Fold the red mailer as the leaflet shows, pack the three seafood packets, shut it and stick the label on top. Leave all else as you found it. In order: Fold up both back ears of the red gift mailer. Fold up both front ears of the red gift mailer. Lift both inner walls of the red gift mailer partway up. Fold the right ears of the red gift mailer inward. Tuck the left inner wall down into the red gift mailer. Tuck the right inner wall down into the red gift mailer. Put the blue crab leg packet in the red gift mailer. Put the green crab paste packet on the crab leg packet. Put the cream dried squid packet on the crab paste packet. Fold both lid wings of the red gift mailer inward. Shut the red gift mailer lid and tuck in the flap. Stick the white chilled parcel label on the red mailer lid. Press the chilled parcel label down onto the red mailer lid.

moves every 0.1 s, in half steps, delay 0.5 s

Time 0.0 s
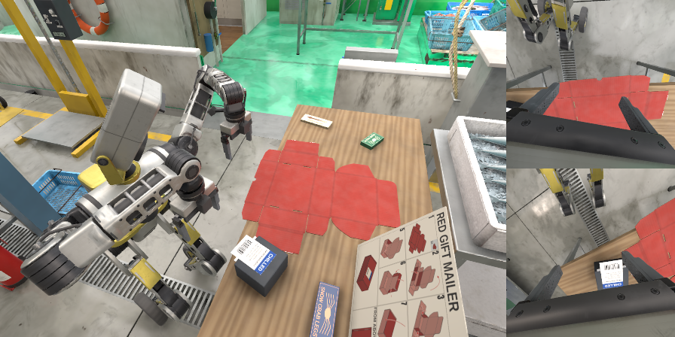C544 R455654358500600500557500582110e404611309 L478656438500600500557500582110e449618502

hold
R500496500 L500496500
R500486500e500486500 L500486500e500486500
R500472500e500470500 L500472500e500472500
R500460500e500462500 L500462500e500460500
R500452500e501458502 L500452500e499456498
R500450500e499456503 L500448500e499454498
R500456500e498458501 L500456500e499456498
R500460500e500460500 L500462500e500460500
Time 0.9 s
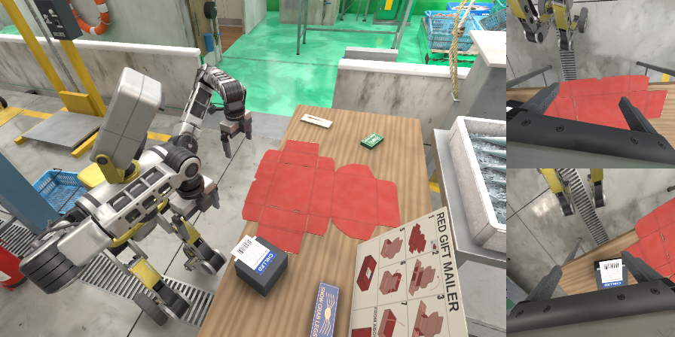C544 R455652358500600500557500582110e404610309 L478653438500600500557500582110e449617502

R500462500e500460500 L500462500e500460500
R500462500e500460500 L500460500e500460500
R500462500e500460500 L500462500e500462500
R500462500e500462500 L500464500e501462502
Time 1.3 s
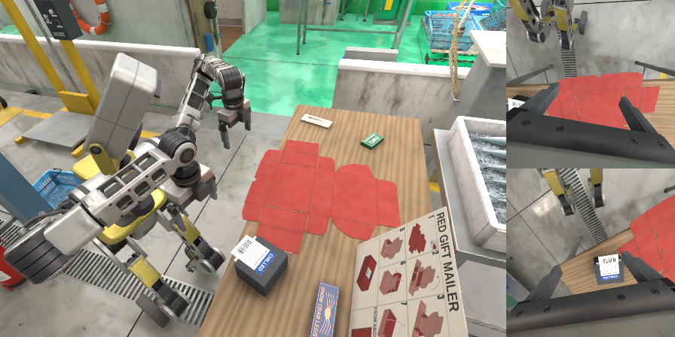C544 R455641358500600500557500582110e404600309 L478643438500600500557500582110e449607502

R500460500e500460500 L500460500e500460500
R500462500e500460500 L500460500e500460500
R500462500e500462500 L500460500e500462500
R500466500e501464497 L500466500e501464502
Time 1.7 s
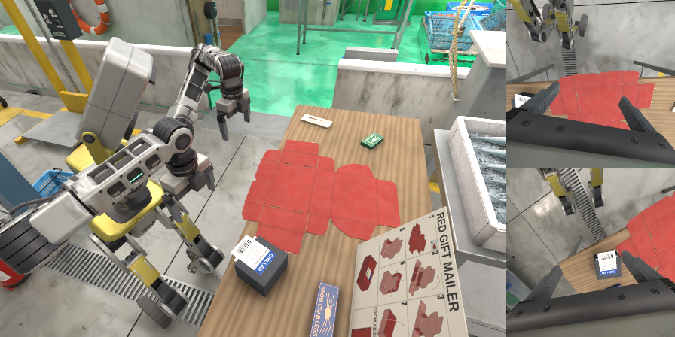C544 R455633358500600500557500582110e404591309 L478634438500600500557500582110e449598502

R500476500e503466496 L500476500e504470503
R500490500
hold
hold
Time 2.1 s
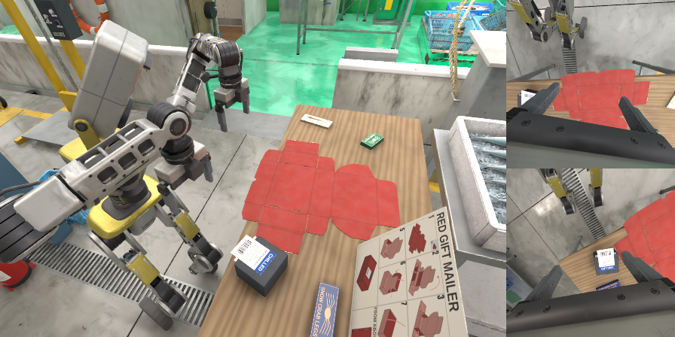C544 R455624358500600500557500582110e404582309 L478625438500600500557500582110e449589502

hold
hold
R500498500
B502500494
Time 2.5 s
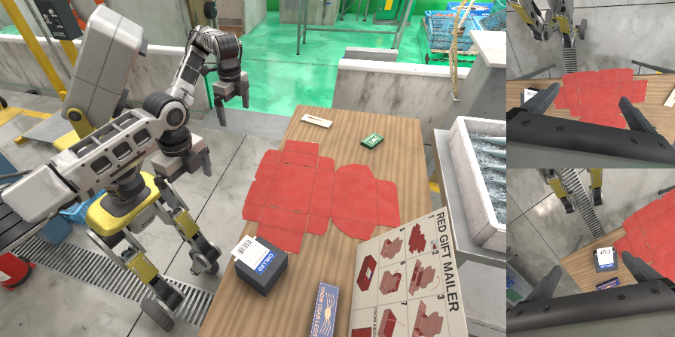C544 R455620358500600500557500582110e404576309 L478621438500600500557500582110e449583502

B507500482
B513500468
L503500496 B518499456
R501500497 B522499446
B525499437
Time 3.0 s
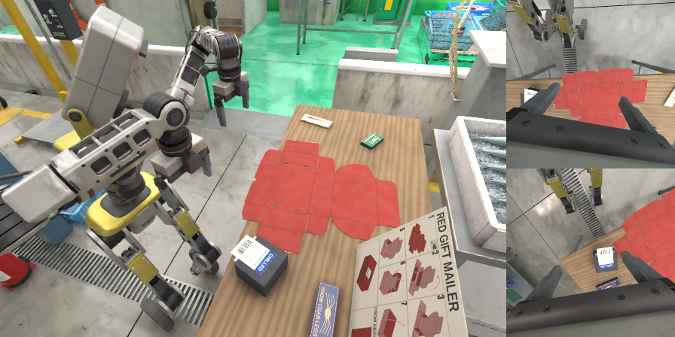C544 R455620358500600500558500582110e404576309 L478621438500600500557500582110e449583502

R499500498 L501500497 B528498431
B529498428
B529498427
B528498429
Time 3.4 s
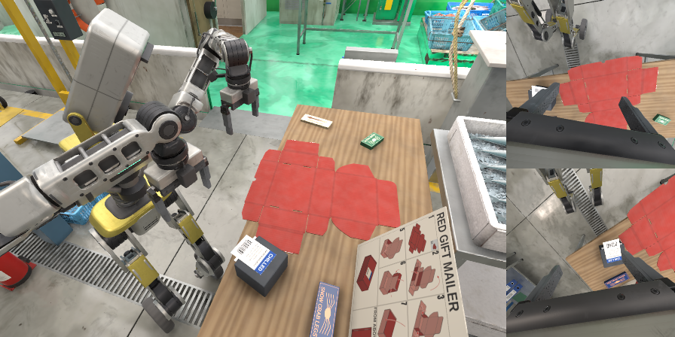C544 R455620347500600500566500575110e399576304 L486621423500600500566500575110e462583493

B526498434
B523499441
B520499450
L499498503 B515499461
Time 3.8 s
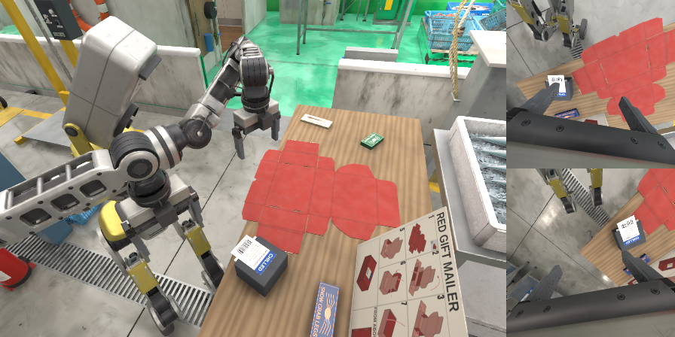C544 R450620324500600500581500559110e387576295 L497621392500600500581500559110e488583466

B510499474
B505500488
R502500504 L500500504 B498500497
B488500497
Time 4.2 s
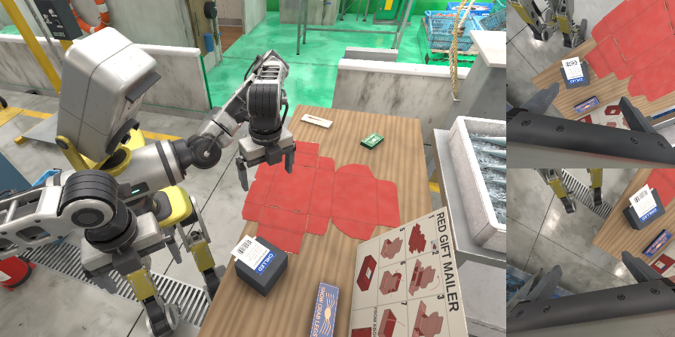C544 R442620305500600500591500542110e374576289 L501621363500600500591500542110e507583436

B477500493
B467501489
B458501486
L501500502 B450501483
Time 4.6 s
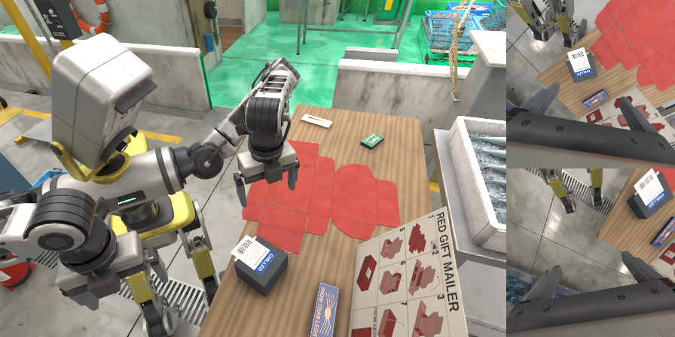C544 R438620299500600500593500536110e367576287 L501621352500600500593500536110e513583422

B444501481
R498498501 B439501480
B436501479
B435501478
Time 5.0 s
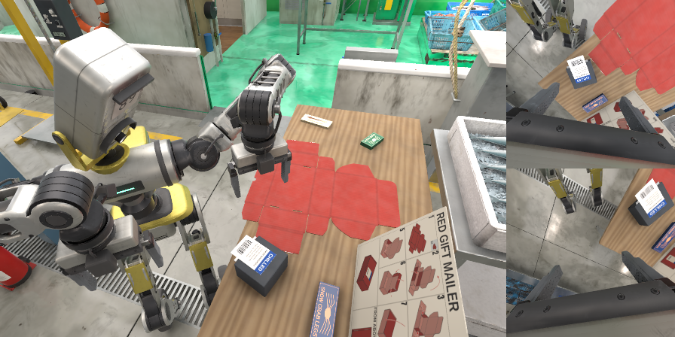C544 R432620309500600500594500534110e363576296 L496621361500600500594500534110e511583428

B435501478
B437502479
B442502480
B448501482
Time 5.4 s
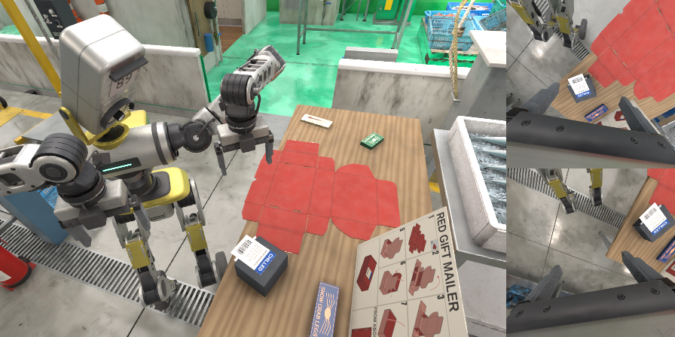C544 R419620332500600500596500528110e350576321 L487621380500600500596500528110e505583445

B454500485
B462500488
B472500491
B483500494
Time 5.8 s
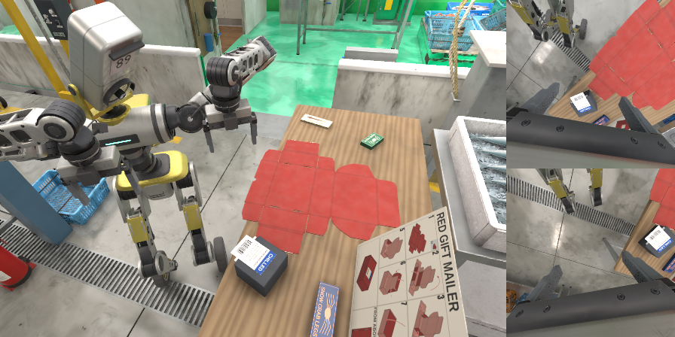C544 R407619358500600500598500522110e337576352 L477621401500600500598500522110e500583465

B493500497
B498500504
B497500514
B494500524
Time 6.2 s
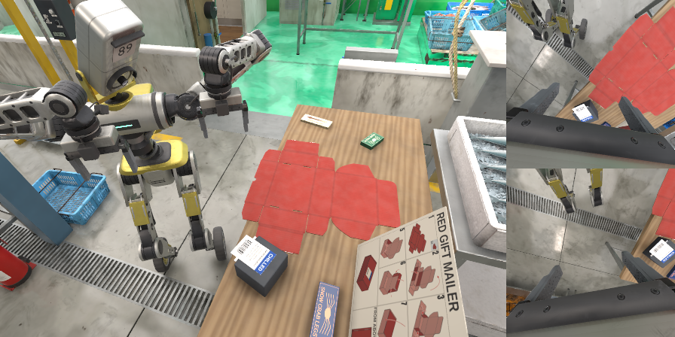C544 R399619376500600500599500517110e329576375 L472621416500600499598500517110e497583480

R502498504 B490500534
B487500544
L501500502 B485499552
R501500502 B483499559
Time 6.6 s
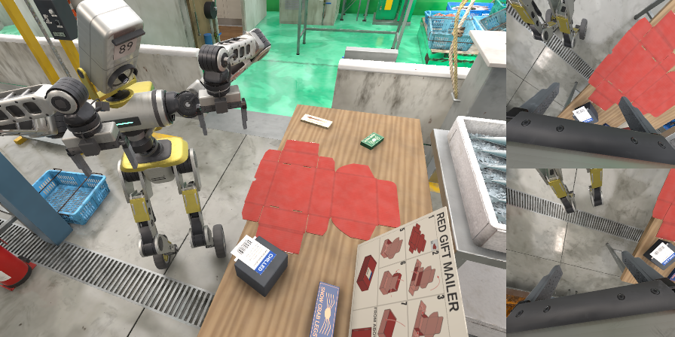C544 R399620379500600500598500517110e327576380 L471621419500600500598500518110e497583484

L499500503 B481499566
B480499571
B480499574
B479498577
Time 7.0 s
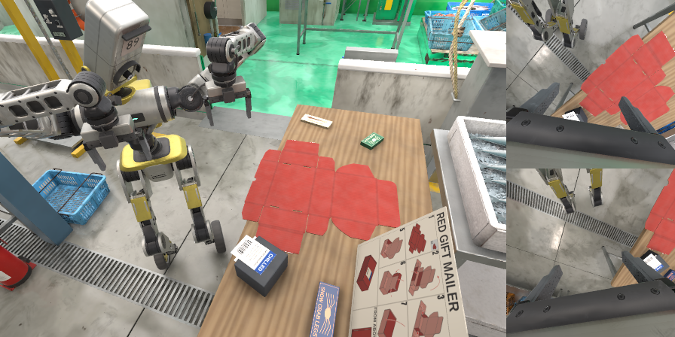C544 R408620386500600500596500529110e335576379 L475621435500600500596500529110e493583500

B478498578
B479498577
B480499575
B480499572
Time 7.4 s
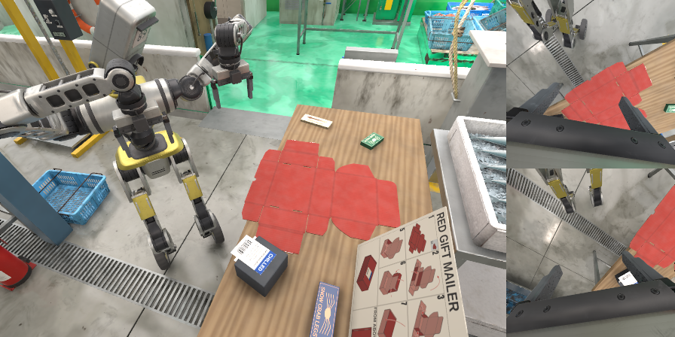C544 R421620402500600500588500548110e351576380 L476621464500600500588500548110e481584530

B481499568
B483499562
B485499554
B487499546
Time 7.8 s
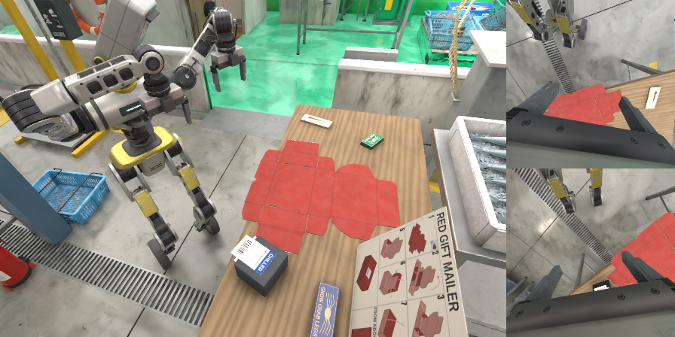C544 R431619423500600500574500567110e368576384 L470621496500600499574500568110e459584561

B490500537
B493500528
L504500498 B495500518
R500500496 L503500496 B498500508
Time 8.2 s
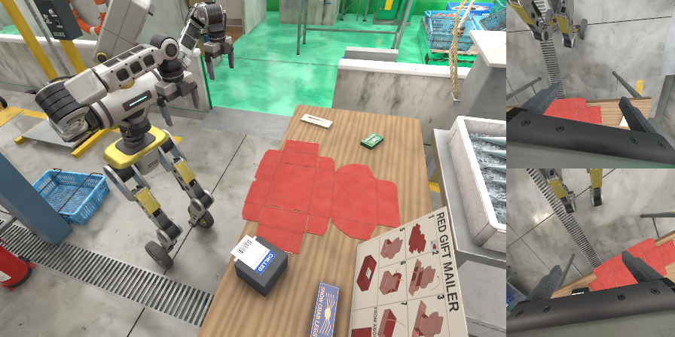C544 R436620442500600500559500581110e383576392 L459621521500600500558500581110e435584584

B506500504
B518500509
B532500518
R504502500 B544501525
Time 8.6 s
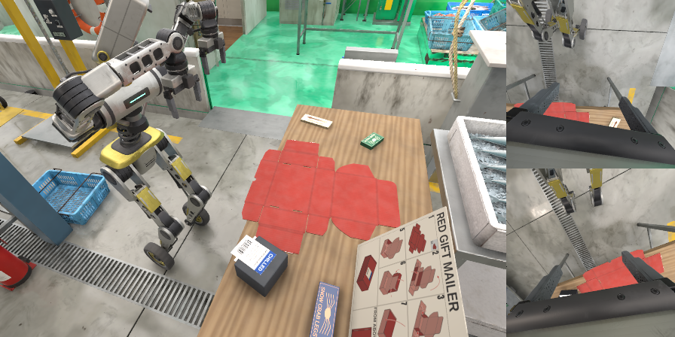C544 R437620452500600500550500587110e390576397 L452621533500600500550500587110e419584594

L502500499 B552502530
R503502501 B558502533
L501500502 B560502535
B558502534
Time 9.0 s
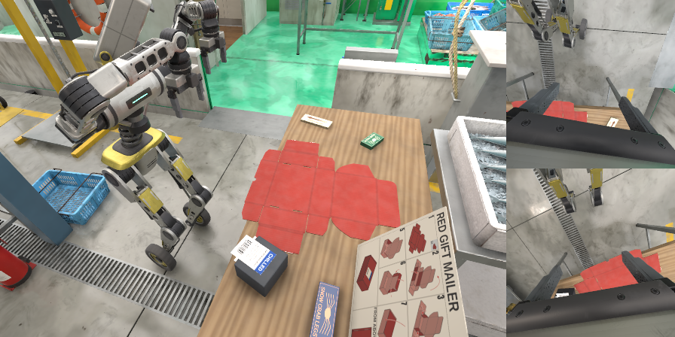C544 R442619451501600500547500588110e395576396 L455621533501600500547500588110e419583594

B553501531
B546501527
B536501521
B523501513
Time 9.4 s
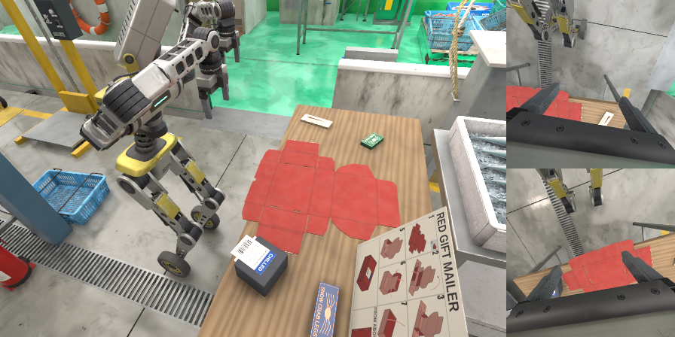C544 R467620448500600500539500592110e423576390 L472621531500600500539500592110e429583588

B509500505
hold
hold
hold
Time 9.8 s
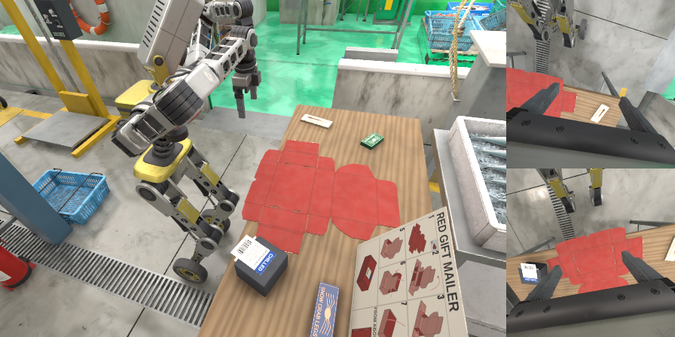C544 R491620448500600500530500595110e454576386 L488621531500600500530500595110e440583584

R502500499
hold
hold
hold
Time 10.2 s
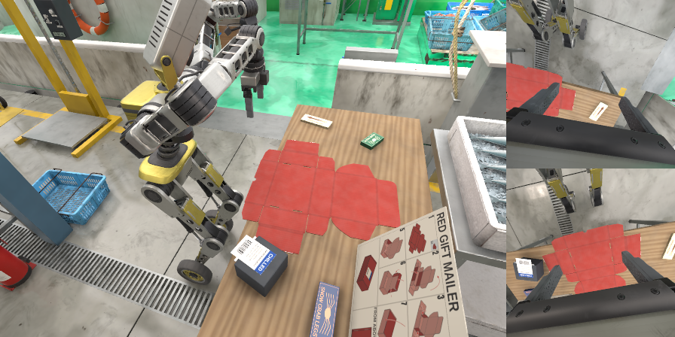C544 R494620448500600500529500596110e462576385 L491621531500600500529500596110e444583583

hold
L502500499
L509502500498498496500
L518502500496496493500
L524504499493494490500
